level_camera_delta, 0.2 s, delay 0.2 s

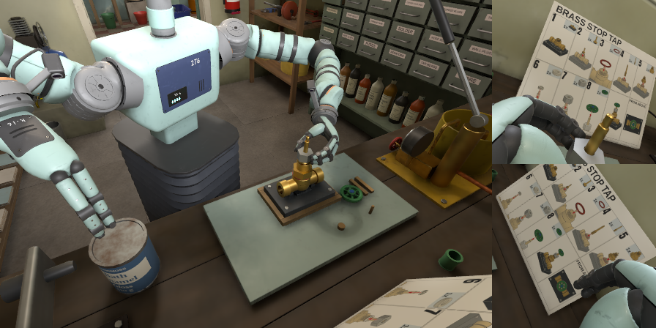R -200 238 207, 0 100 0, 77 0 -63, 81, tips 13 -10 103, 18 89 104, 3 90 105. L 130 372 461, -76 31 -57, -60 0 80, 33, tips 13 -16 105, 20 -62 105, 5 -62 105. Base. Camera 533, -1 66 75, 100 2 0

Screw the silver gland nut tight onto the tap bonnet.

R500500500 L500502500501506499479t500494500i500504500m500507500 B500500500
